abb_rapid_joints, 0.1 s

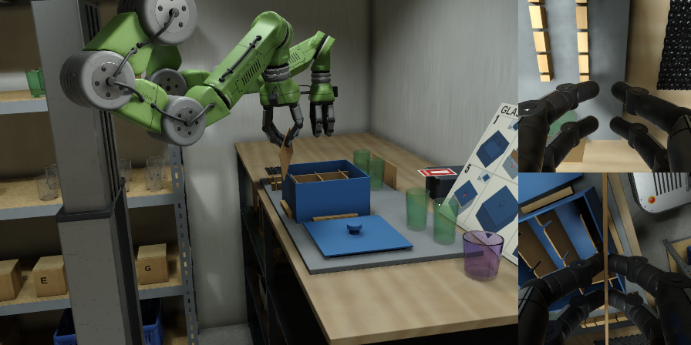R joints -32 -50 96 81 111 162 -20, 346 -14 205, 11 13 -99, -95 32 -6, 0, tips 18 -5 146, 18 8 146, -18 8 146, -18 -6 146. L joints 13 -7 84 34 122 145 18, 517 301 154, 0 0 -100, 0 100 0, 9, tips 18 13 147, 18 -13 147, -18 -13 147, -18 13 147. Torso joints 810. Base. Camera 134 -1187 452, 12 96 -26, 99 -14 -5
T_ROB_R: MoveAbsJ [-32.4,-50.4,96.2,81.2,110.7,162.2,-20.0], vmax, fine, tool0;
T_ROB_R: g_MoveTo 0.0;
T_ROB_R: Set_thumb [18.5,-5.2,145.8];
T_ROB_R: Set_index [18.4,8.1,145.7];
T_ROB_R: Set_middle [-18.4,7.7,145.9];
T_ROB_R: Set_ring [-18.4,-5.6,146.0];
T_ROB_L: MoveAbsJ [13.4,-6.9,84.0,34.4,122.0,145.5,18.3], vmax, fine, tool0;
T_ROB_L: g_MoveTo 9.5;
T_ROB_L: Set_thumb [18.5,12.9,146.7];
T_ROB_L: Set_index [18.4,-12.6,146.7];
T_ROB_L: Set_middle [-18.4,-12.9,146.8];
T_ROB_L: Set_ring [-18.4,13.0,146.6];
Set_torso [810.4];
Set_base [0.0,0.0,0.0];

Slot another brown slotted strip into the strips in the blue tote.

T_ROB_R: MoveAbsJ [-28.4,-47.0,96.4,77.0,109.9,164.9,-16.3], vmax, fine, tool0;
T_ROB_R: Set_thumb [18.5,8.4,138.7];
T_ROB_R: Set_index [18.4,-13.2,134.2];
T_ROB_R: Set_middle [-18.4,-13.7,134.5];
T_ROB_R: Set_ring [-18.4,14.6,134.7];
T_ROB_L: Set_thumb [18.5,13.4,146.8];
T_ROB_L: Set_ring [-18.4,12.9,146.7];
Set_base [-0.2,0.1,0.0];
